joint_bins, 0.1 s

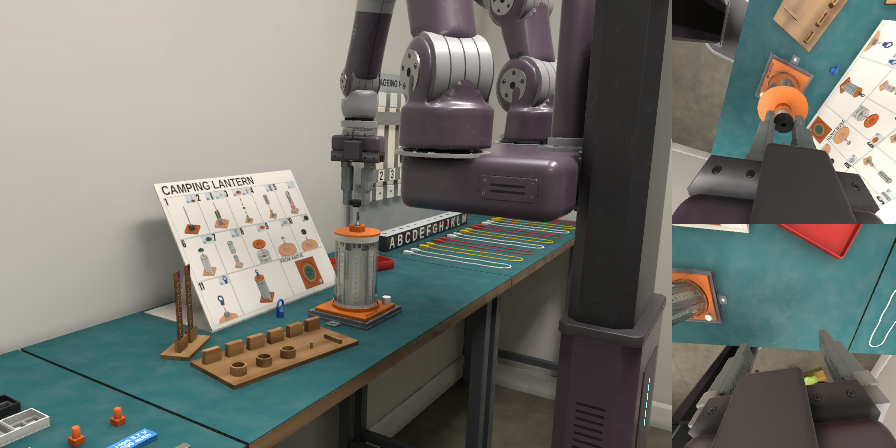R joints 21 15 35 112 -1 18 -36, 338 -299 218, -1 0 -100, 27 -96 0, 94. L joints -38 18 33 100 -1 29 145, 341 -33 241, 1 0 -100, 96 27 1, 27. Torso joints 818. Base. Camera -304 978 407, 56 -81 -18, -82 -57 2

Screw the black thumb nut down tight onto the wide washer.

128 128 128 128 128 128 128 255 128 129 128 127 128 128 128 46 128 128 128 128
